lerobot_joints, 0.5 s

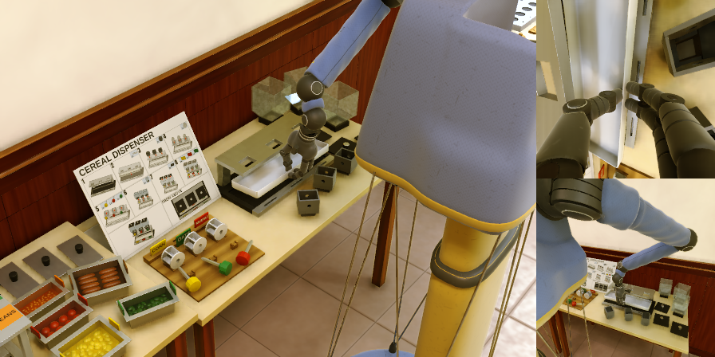R joints 70 37 -119 111 -49 -48 -23, 598 -179 87, 33 -4 -94, -94 3 -33, 0, tips 0 -14 177, 15 9 178, -15 9 178. Torso joints 945. Base. Camera -559 1402 1522, 50 -62 -60, -78 -63 1
{"j1.pos": 69.5, "j2.pos": 37.2, "j3.pos": -119.0, "j4.pos": 111.2, "j5.pos": -48.8, "j6.pos": -48.4, "j7.pos": -23.1, "grip.pos": 0, "thumb_x.pos": 0.0, "thumb_y.pos": -13.9, "thumb_z.pos": 177.1, "index_x.pos": 15.2, "index_y.pos": 9.1, "index_z.pos": 178.2, "middle_x.pos": -15.2, "middle_y.pos": 8.9, "middle_z.pos": 177.6, "t1.pos": 944.8, "forward.pos": 0.0, "left.pos": 0.0, "turn_left.pos": 0.0}

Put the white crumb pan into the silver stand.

{"j1.pos": 67.4, "j2.pos": 37.7, "j3.pos": -124.1, "j4.pos": 110.8, "j5.pos": -32.1, "j6.pos": -58.9, "j7.pos": -33.6, "grip.pos": 0, "thumb_x.pos": 0.0, "thumb_y.pos": -1.5, "thumb_z.pos": 171.3, "index_x.pos": 15.2, "index_y.pos": 3.7, "index_z.pos": 176.7, "middle_x.pos": -15.2, "middle_y.pos": 4.1, "middle_z.pos": 176.1, "t1.pos": 944.2, "forward.pos": 0.0, "left.pos": 0.0, "turn_left.pos": 0.0}
